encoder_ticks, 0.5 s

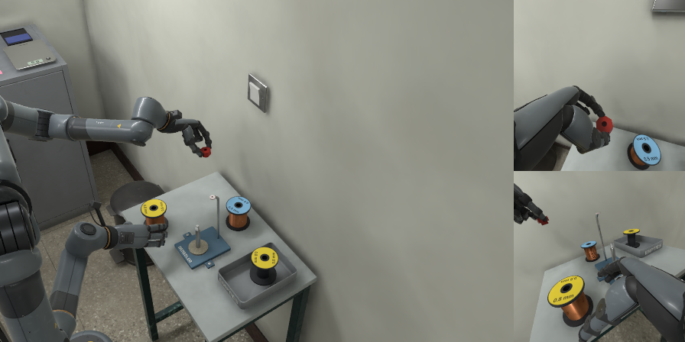R joints -5 25 -67 105 -55 -61 146, 403 32 71, 49 58 -65, 77 -64 1, 95, tips 17 -9 123, 29 103 125, 6 102 125, -18 103 121. L joints 28 37 -38 109 15 -72 102, 638 108 231, 27 -52 -81, -81 -58 10, 14, tips 17 -26 123, 25 -68 125, 6 -45 63, -14 -43 56. Torso joints 752. Camera 130 -935 1184, 42 61 -67, 85 -53 5
1992,2331,1287,3237,1421,1359,3714,95,17,-9,123,29,103,125,6,102,125,-18,103,121,2362,2466,1619,3293,2218,1225,3210,14,17,-26,123,25,-68,125,6,-45,63,-14,-43,56,752

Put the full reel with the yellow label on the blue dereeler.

2021,2284,1291,3166,1424,1373,3727,95,17,-8,123,29,101,125,6,102,125,-17,102,121,2362,2466,1619,3293,2218,1226,3210,0,19,-35,121,24,-58,122,6,-45,63,-13,-42,56,752
